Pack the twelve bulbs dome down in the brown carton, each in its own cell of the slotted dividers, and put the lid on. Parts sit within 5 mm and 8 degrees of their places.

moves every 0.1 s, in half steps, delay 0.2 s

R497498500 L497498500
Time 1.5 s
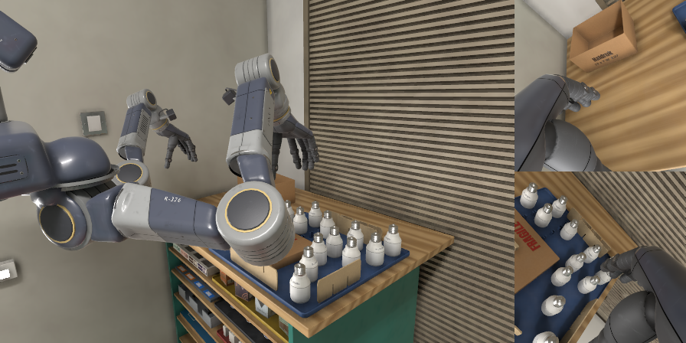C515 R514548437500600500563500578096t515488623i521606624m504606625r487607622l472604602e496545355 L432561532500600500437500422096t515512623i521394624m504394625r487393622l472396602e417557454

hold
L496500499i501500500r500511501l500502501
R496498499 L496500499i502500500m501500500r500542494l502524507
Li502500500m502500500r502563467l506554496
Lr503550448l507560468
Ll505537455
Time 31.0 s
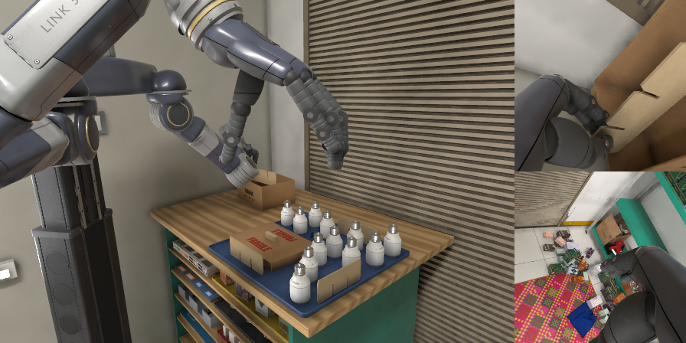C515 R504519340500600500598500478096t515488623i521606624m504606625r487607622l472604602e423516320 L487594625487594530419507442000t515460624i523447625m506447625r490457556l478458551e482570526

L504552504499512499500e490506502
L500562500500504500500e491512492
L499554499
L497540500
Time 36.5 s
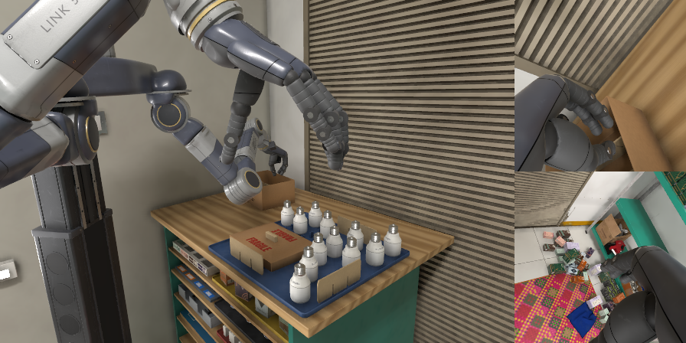C515 R504519340500600500598500478096t515488623i521606624m504606625r487607622l472604602e423516320 L521588582496597522414508450012t514467624i524440625m506439625r490460566l479461559e484576493

L558500418494500497500
L558498418494500497500e490496451
L558500418493498496500e495492452
L558500418493498496500e493492456
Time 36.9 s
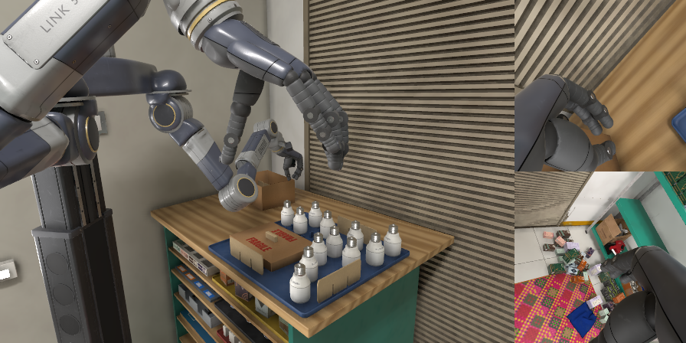C515 R504519340500600500598500478096t515488623i521606624m504606625r487607622l472604602e423516320 L534588563497598517414507449012t514467624i524440625m506439625r490460566l479461559e481576482

L556500416494500497500e492492461
L557498419494500497500
L557498419494498497500
L558498418494498495500
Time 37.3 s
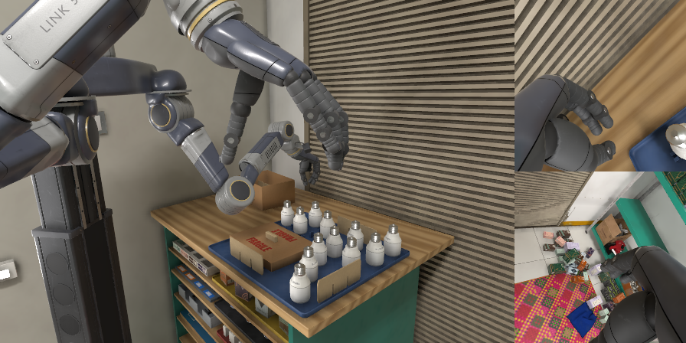C515 R504519340500600500598500478096t515488623i521606624m504606625r487607622l472604602e423516320 L547588544500599513415506448012t514467624i524440625m506439625r490460566l479461559e479574473

L558500418494498495500
L558500418494500497500
L556500416494500497500
L557500419494498495500
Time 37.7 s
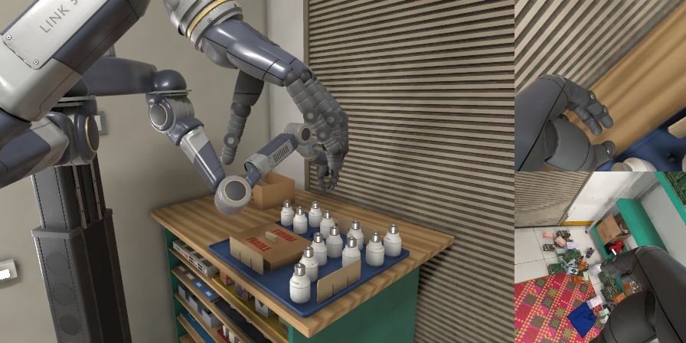C515 R504519340500600500598500478096t515488623i521606624m504606625r487607622l472604602e423516320 L560588525502600509416507446012t514467624i524440625m506439625r490460566l479461559e479571467

L554508425494498495500e509478475
L542538438
L528566460496500499500
L510570482
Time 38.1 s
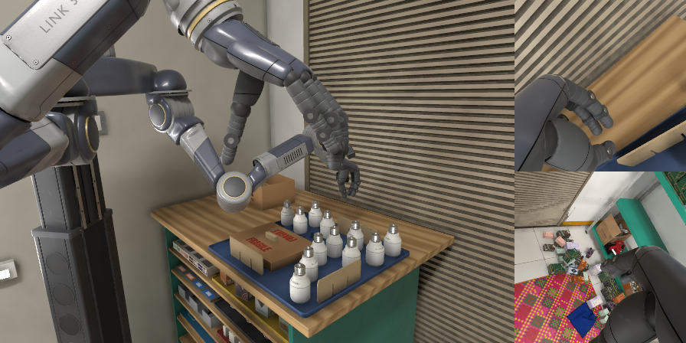C515 R504519340500600500598500478096t515488623i521606624m504606625r487607622l472604602e423516320 L572590507505600504417506445012t514467624i524440625m506439625r490460566l479461559e480568463

L501554499
L497530503
hold
hold
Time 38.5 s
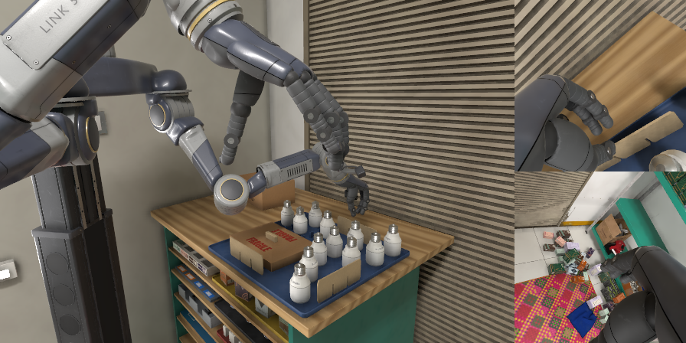C515 R504519340500600500598500478096t515488623i521606624m504606625r487607622l472604602e422516320 L575603503505600503417506445012t514467624i524440625m506439625r490460566l479461559e478571464

L499500501
L499504501
L497518503
L497534503
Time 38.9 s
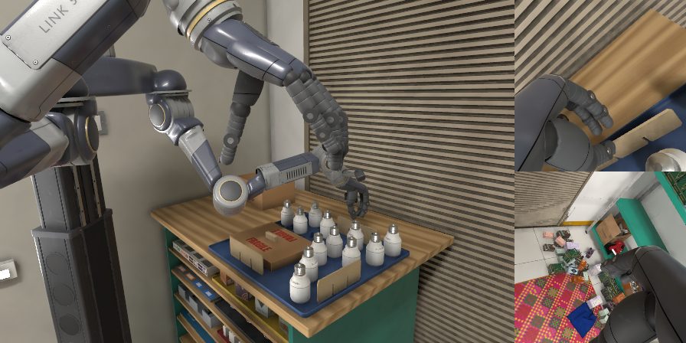C515 R504519340500600500598500478096t515488623i521606624m504606625r487607622l472604602e422516320 L575604503505600503417506445012t514467624i524440625m506439625r490460566l479461559e478571464

L499538501
L499534501
L497520503
hold
